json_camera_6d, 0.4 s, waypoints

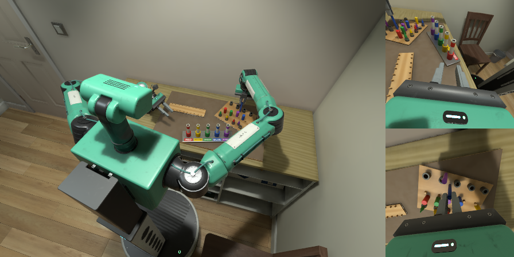R 310 -163 1285, 2 59 81, 96 20 -17, 10. L -139 -92 1205, 75 66 4, -56 66 -49, 30. Base. Camera 1044, -1 -60 -80
{"right": {"position": [0.310, -0.163, 1.285], "rotation": [0.263, -0.780, 0.568, 0.965, 0.202, -0.168], "gripper": 0.010}, "left": {"position": [-0.139, -0.092, 1.205], "rotation": [0.353, -0.344, -0.870, -0.563, 0.664, -0.492], "gripper": 0.030}, "base": [0.000, 0.000, 0.000]}

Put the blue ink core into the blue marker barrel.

{"right": {"position": [0.292, -0.184, 1.227], "rotation": [0.263, -0.780, 0.568, 0.965, 0.202, -0.168], "gripper": 0.008}, "left": {"position": [-0.139, -0.092, 1.205], "rotation": [0.354, -0.344, -0.870, -0.563, 0.664, -0.492], "gripper": 0.030}, "base": [0.000, 0.000, 0.000]}
